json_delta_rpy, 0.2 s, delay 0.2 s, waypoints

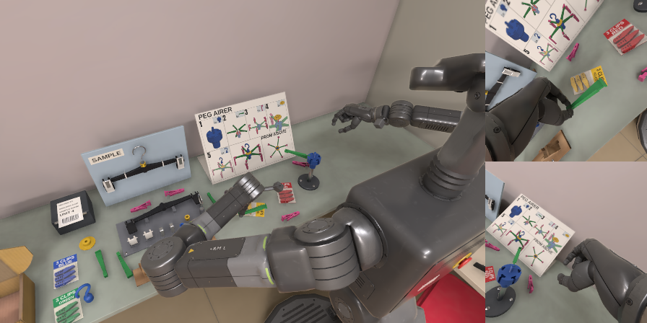R 484 -284 1043, 37 27 -89, 86 25 44, 11, tips 15 29 124, 15 66 125, 6 44 74, -10 40 66, -22 39 60. L 401 182 884, -11 12 -99, -96 22 14, 0, tips 15 -37 125, 16 -57 126, 6 -45 64, -10 -43 57, -22 -41 52. Base. Camera -151 476 1709, 64 -35 -68, -46 -89 1

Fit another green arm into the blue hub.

{"right": {"position": {"x": -0.7, "y": -0.4, "z": 0.2}, "rotation": {"roll": 0.1, "pitch": 0.1, "yaw": 0.0}, "thumb": {"thumb_x": -0.1, "thumb_y": -0.1, "thumb_z": 0.0}, "index": {"index_x": -0.2, "index_y": -0.1, "index_z": 0.3}, "middle": {"middle_x": -0.1, "middle_y": -0.3, "middle_z": -0.2}, "ring": {"ring_x": 0.0, "ring_y": 0.1, "ring_z": -0.3}, "little": {"little_x": -0.2, "little_y": 1.0, "little_z": -1.4}}, "left": {"position": {"x": -6.7, "y": -46.3, "z": 33.8}, "rotation": {"roll": -7.4, "pitch": 11.7, "yaw": 10.9}, "thumb": {"thumb_x": 1.1, "thumb_y": -8.8, "thumb_z": -2.5}, "index": {"index_x": 1.9, "index_y": 10.2, "index_z": -3.1}, "middle": {"middle_x": 0.0, "middle_y": 0.0, "middle_z": 0.1}, "ring": {"ring_x": -0.1, "ring_y": -0.2, "ring_z": -0.2}, "little": {"little_x": 1.0, "little_y": 0.8, "little_z": 0.0}}, "base": {"forward": 0.4, "left": -0.4, "turn_left": 0.0}}
